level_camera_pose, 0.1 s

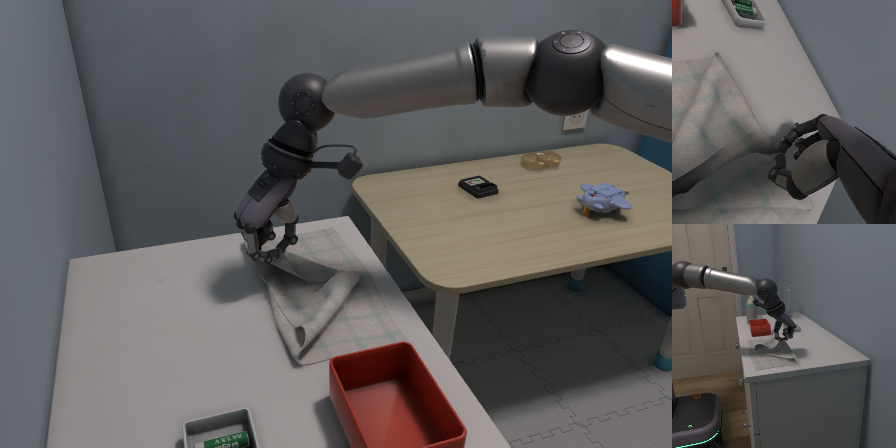R -75 419 641, 18 98 11, -84 22 -51, 0, tips 14 32 91, 18 42 91, 6 38 54, -8 36 48. Camera 1240, 0 50 87, 100 0 0
R481605410518598511416522449000t500500500i500500500m500500500r500500500

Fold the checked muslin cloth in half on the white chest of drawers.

R483600415511599510417515446000t502505498i499496497r500499501
